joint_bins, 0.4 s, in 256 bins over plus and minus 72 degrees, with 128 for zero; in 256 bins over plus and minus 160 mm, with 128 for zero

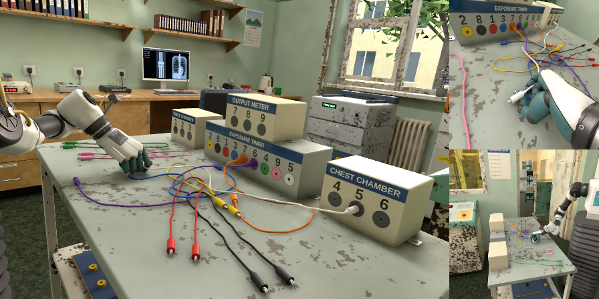R joints -31 26 118 -21 -87 131, 244 -449 800, 37 -12 -92, -31 -95 0, 0, tips 18 37 106, 18 59 109, 6 45 62, -10 43 56, -22 42 51. Torso joints 372. Base. Camera -541 -722 1109, 96 5 -27, 7 -99 8

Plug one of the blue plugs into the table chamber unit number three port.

128 128 128 128 128 128 58 123 94 144 122 162 144 128 126 135 128 127 134 128 127 131 128 128 128 128
